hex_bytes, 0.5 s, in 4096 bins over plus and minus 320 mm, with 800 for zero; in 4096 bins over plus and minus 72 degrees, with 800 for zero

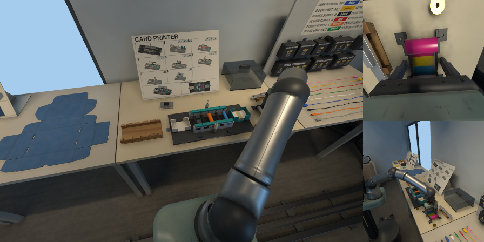R 510 654 627, 0 100 0, 22 0 -97, 88. Base. Head -11 50. Camera 671, 0 77 64, 100 0 0

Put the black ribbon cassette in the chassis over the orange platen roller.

7FD7FE8037FC80C8006CD800800800800800
